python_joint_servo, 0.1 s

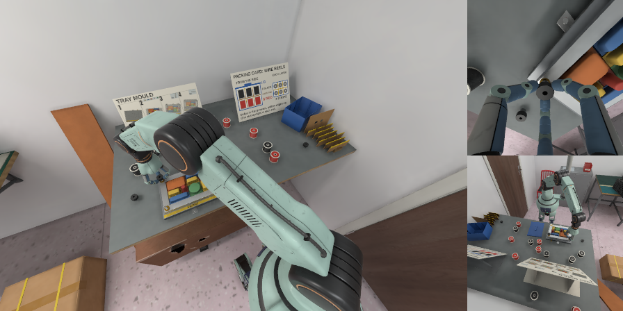R joints -32 49 68 -5 57 -155, 517 335 889, 0 -1 -100, -99 -17 1, 26, tips 0 -21 145, 19 10 145, -18 10 145. Torso joints 278. Base. Head -25 52. Camera 41 178 1521, 56 -26 -79, -42 -91 0
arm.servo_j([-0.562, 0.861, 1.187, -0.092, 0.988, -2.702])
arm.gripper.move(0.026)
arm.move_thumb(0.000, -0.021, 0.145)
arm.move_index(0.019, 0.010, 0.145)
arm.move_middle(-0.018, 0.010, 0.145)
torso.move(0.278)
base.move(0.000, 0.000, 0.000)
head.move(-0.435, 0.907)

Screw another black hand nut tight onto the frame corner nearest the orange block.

arm.servo_j([-0.561, 0.860, 1.189, -0.091, 0.986, -2.220])
arm.gripper.move(0.010)
arm.move_thumb(0.000, -0.014, 0.143)
arm.move_index(0.009, 0.005, 0.142)
arm.move_middle(-0.010, 0.006, 0.142)
head.move(-0.436, 0.905)
